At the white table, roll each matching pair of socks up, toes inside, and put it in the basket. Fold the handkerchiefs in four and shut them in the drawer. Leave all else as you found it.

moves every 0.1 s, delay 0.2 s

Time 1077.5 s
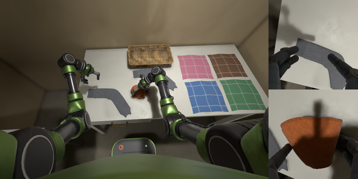C562 R514705356478597492591524534099t500444646i512560646m488560646e553647282 L425681370500600500595500530065t500542646i512460647m488460647e434643284 E497562

R500504499498499505500t500505500i500490501m500489501
R500505499498499506500t500505500i500495500m500487501
R500505498t500505500i500491500m500489501
R501505498498500506500t500505500i500495500
R500505497498500506500t500505500i500494501m500494501
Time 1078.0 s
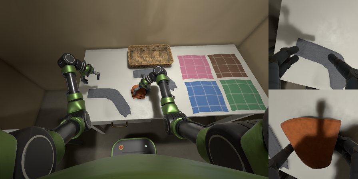C562 R514705357474596490590528534085t500451646i512552646m488554646e553647283 L425681370500600500595500530065t500542646i512460647m488460647e434643284 E497562

R500505497t500505500i500494501m500494501
R500505497498500505500t500505500m500494501
R500505497497500505500t500505500i500495500m500493501
R500505497497500506500t500505500i500495500m500490501
R500505498t500504500i500495500m500494501
